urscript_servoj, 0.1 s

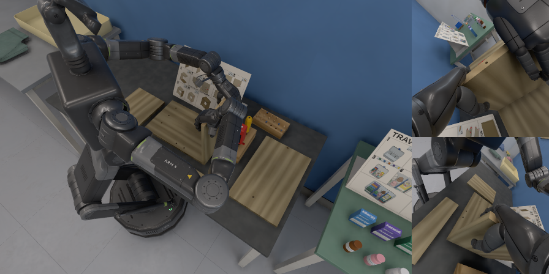R joints 63 64 -64 114 114 -80 -69, 328 -215 245, 0 1 -100, -40 91 0, 45, tips 15 17 124, 21 77 125, 4 77 125, -12 78 122, -28 79 109. L joints 71 4 -71 80 65 -65 4, 473 -152 246, 0 -2 -100, -40 92 -2, 46, tips 15 -16 124, 21 -77 125, 5 -77 126, -13 -77 121, -28 -79 109. Torso joints 324. Base. Camera 30 -711 1050, 29 48 -83, 86 -51 0
servoj([1.1056, 1.1159, -1.1234, 1.9867, 1.9823, -1.4038, -1.1967]) # right
rq_move(134) # right
set_thumb([0.015, 0.017, 0.124]) # right
set_index([0.021, 0.077, 0.125]) # right
set_middle([0.004, 0.077, 0.125]) # right
set_ring([-0.012, 0.078, 0.122]) # right
set_little([-0.028, 0.079, 0.109]) # right
servoj([1.2418, 0.0717, -1.2317, 1.4027, 1.1283, -1.1388, 0.0670]) # left
rq_move(134) # left
set_thumb([0.015, -0.016, 0.124]) # left
set_index([0.021, -0.077, 0.125]) # left
set_middle([0.005, -0.077, 0.126]) # left
set_ring([-0.013, -0.077, 0.121]) # left
set_little([-0.028, -0.079, 0.109]) # left
set_torso([0.324])
set_base([0.000, 0.000, 0.0000])

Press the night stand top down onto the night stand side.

servoj([1.0702, 1.1076, -1.1417, 1.9677, 1.9527, -1.3846, -1.2212]) # right
rq_move(135) # right
set_thumb([0.015, 0.016, 0.124]) # right
set_middle([0.004, 0.076, 0.125]) # right
set_little([-0.028, 0.080, 0.110]) # right
servoj([1.2093, 0.0695, -1.2482, 1.3808, 1.1126, -1.1098, 0.0502]) # left
set_thumb([0.015, -0.016, 0.125]) # left
set_index([0.021, -0.078, 0.125]) # left
set_base([0.000, 0.000, -0.0001])
